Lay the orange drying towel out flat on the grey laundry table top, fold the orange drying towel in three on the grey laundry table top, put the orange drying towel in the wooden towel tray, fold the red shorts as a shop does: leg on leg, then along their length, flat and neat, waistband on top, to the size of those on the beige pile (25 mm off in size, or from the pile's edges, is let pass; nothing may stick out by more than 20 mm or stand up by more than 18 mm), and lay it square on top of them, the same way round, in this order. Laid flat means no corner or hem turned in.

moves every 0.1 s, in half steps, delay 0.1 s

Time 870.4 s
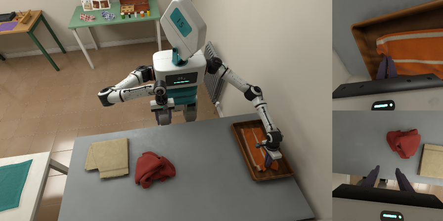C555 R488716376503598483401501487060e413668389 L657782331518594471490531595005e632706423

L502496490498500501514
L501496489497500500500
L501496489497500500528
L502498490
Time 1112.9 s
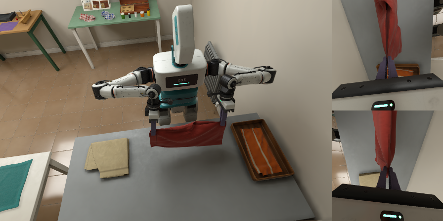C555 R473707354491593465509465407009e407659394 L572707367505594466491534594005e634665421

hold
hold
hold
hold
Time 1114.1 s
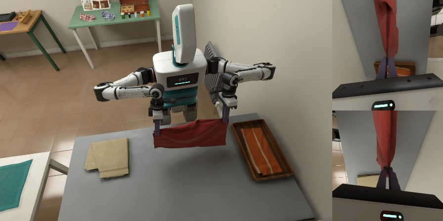C555 R480707353493593464514465407009e412659389 L578707373507594467485534593005e636665430

R502498500 B489499558
L499498502 B488499564
B487499570
B486499574
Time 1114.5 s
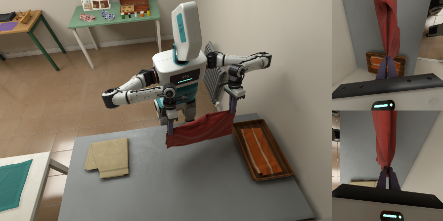C555 R500707354499593464530465411009e426658378 L593707390512594468470534589005e640665457

B486499577
B485499579
B485499579
B485499578
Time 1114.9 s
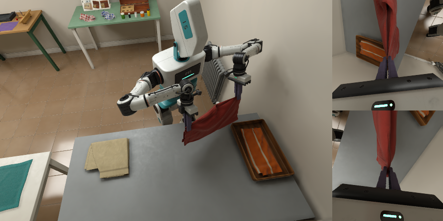C555 R529707362509593465552465422009e455658365 L609707421520594473447534578005e637665503

B486499576
R500500500 B487499573
B488499568
B488500562
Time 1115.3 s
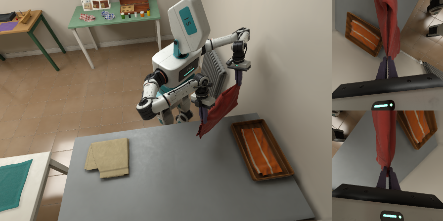C555 R552707375517593467569465436009e479658360 L616707451526594478431534564005e625665536

B489500555
R497498500 B491500547
B493499538
B495499529
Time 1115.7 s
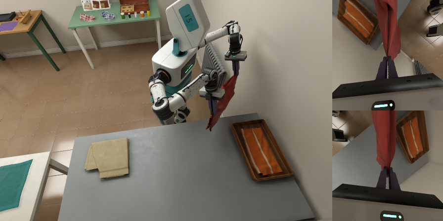C555 R566707387522593470578465448009e494658361 L617707472529594482422534552005e613665556

R499500498 B497500519
B498500509
R499500498 L501500497 B495500502
B484500500
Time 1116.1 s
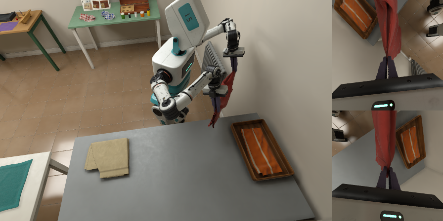C555 R569707391523593472581465452009e498659361 L617707479530594484419534548005e610665560

B470500500
B457500500
B448500500
B442500500
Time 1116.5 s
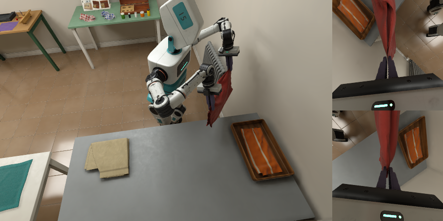C555 R557707397523593472581465452009e482659369 L604707485530594484419534548005e594665568

B440500500
B441500500
B447500500
B456500500
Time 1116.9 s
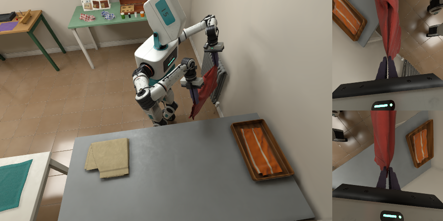C555 R536707408523593472581465452009e465659379 L584707496530594484419534548005e577665578

B467500500
B480500500
hold
B499500494
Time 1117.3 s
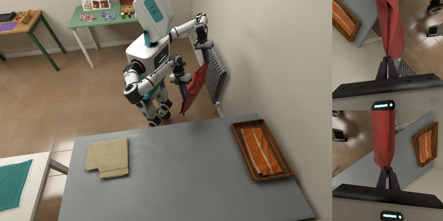C555 R522707416524593471580465452009e451659386 L570707504530594484419534548005e563665585

B499500484
B496500474
L496496500 B493500464
R497498499 B491501455
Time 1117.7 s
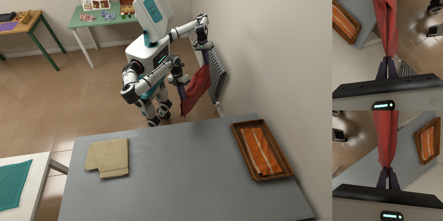C555 R516707412521593470578465447009e440659388 L568707497529594482422534553005e567665578

L499498498 B490501447
B489500440
B487500434
R497500500 B487501429
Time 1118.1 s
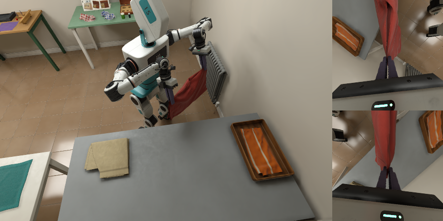C555 R494707406516593467568465435009e413659394 L560707480526594478432534565005e572665559

B486501425
L500500500 B486501423
R498498499 B486501421
B486501420
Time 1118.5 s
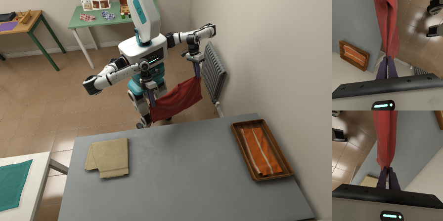C555 R462707403508593464551465421009e381659410 L543707460520594472449534579005e573665533

B486501421
B486501424
B487501428
B488501433
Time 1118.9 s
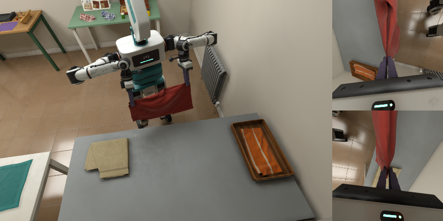C555 R429707407500593463531465411009e353659433 L522707443513594469469534589005e569665507

B489501439
B490500446
R502500500 B491500454
L502500500 B493500462
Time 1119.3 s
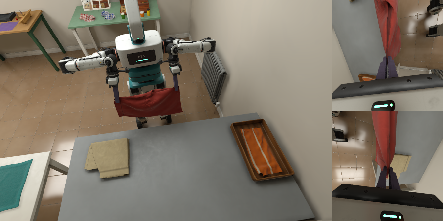C555 R406707415493593464514465407009e337659454 L504707434507594467485534593005e562665490

B495501471
L504500501 B497500481
B498500491
R502500500
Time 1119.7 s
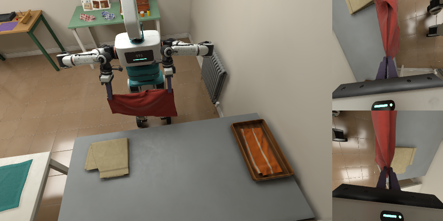C555 R398707420490593465507465407009e332659461 L497707432504594466493534594005e560665485

hold
hold
hold
L500498502
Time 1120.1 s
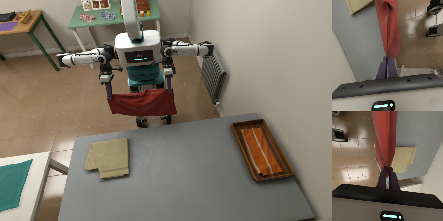C555 R397707420490593465507465406009e332659462 L497707432504594466493534594005e559665485

R500498500
hold
hold
hold
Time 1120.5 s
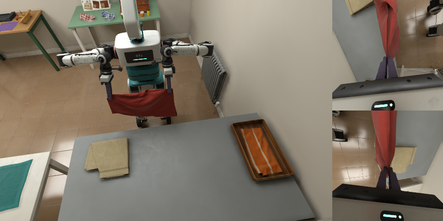C555 R397707420490593465507465406009e332659462 L497707432504594466493534594005e559665485

hold
hold
R500500500
hold
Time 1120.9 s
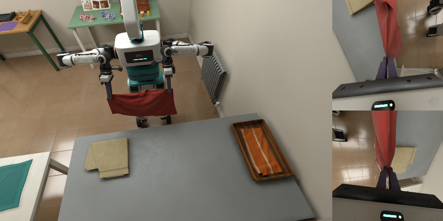C555 R397707420490593465507465407009e332659462 L497707432504594466493534594005e559665485

hold
hold
hold
hold
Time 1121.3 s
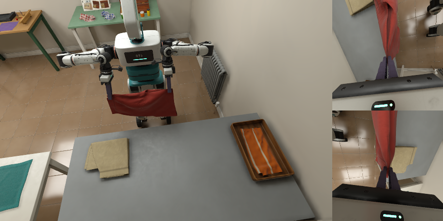C555 R397707420490593465507465407009e332659462 L497707432504594466493534594005e559665485

hold
hold
hold
hold
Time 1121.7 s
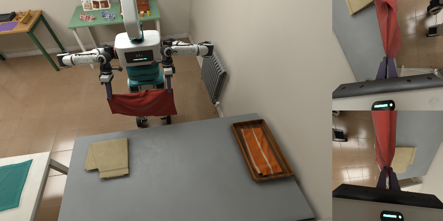C555 R397707420490593465507465407009e332659462 L497707432504594466493534594005e559665485

R524528501506500503500 L524528503506498499500
R548556501514500504500 L550558505512498499500
R558570500515500506500 L562572505516498500500
R556568500513498506500 L560570505516498500500
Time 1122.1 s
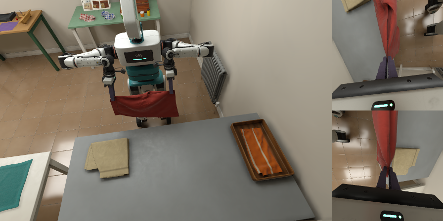C555 R402713421489595469508470405009e338660457 L502713433505595471492530595005e562669487

R554566502514498504500 L556566506514498500500
R554568502514500504500e560520464 L556566506514498498500
R552574500517500506500e562524467 L554574504518498498500
R546580499519500506500 L550580500522500498500
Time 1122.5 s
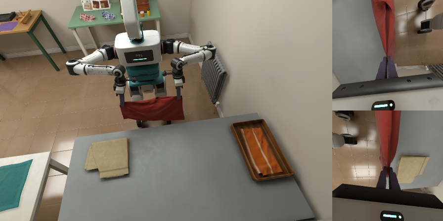C555 R415729421485597480509481402009e351664448 L514729434506598482491518598005e567677493

R544582499521500506500 L549582497522500498500
R545582497521500506500 L546582499522500498500
R544582499521498506500 L546580499523500496500e492516485
R543580497519498506500 L543580497523500496500
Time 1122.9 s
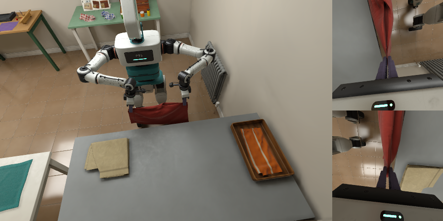C555 R425747420479598497509499400009e367673441 L525747434506600500491501600005e568683493

R525574489519500506500 L527572489520500498500
R510566481519500506500 L512566483518500500500
R500562478518500504500 L502562478518500500500
R501562476518500504500e554540504 L503562476518500500500
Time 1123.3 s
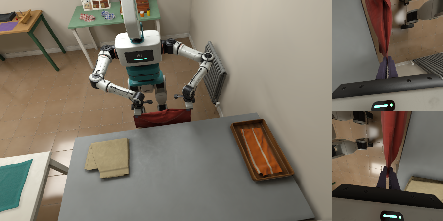C555 R431763418474596512509515402009e381685439 L532763431507598516491484598005e563688486

R501564474517498506500 L502562478518500500500
R501558476515498506500 L504560480518500500500
R499536488 L504536486
R498510496502500500500 L501510494502500500500
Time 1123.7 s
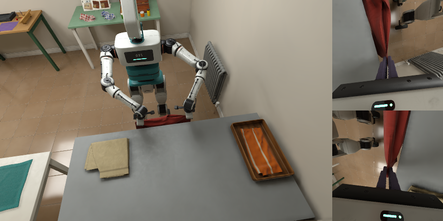C555 R432777413471592526509529405009e395696442 L532777427506595531491470595005e553695474

hold
hold
R500500498
hold
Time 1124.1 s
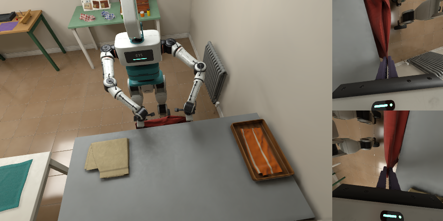C555 R432779413471592527509530405009e396697442 L532779426506595532491468594005e552696473

L502498498
L502498496
hold
L500498500
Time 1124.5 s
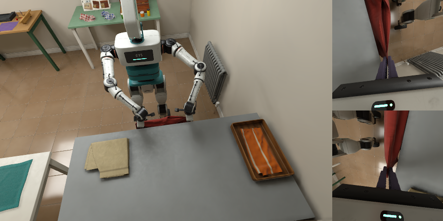C555 R432779413471592527509530405009e396697442 L532779426506595532491469595005e551696473

hold
hold
hold
hold
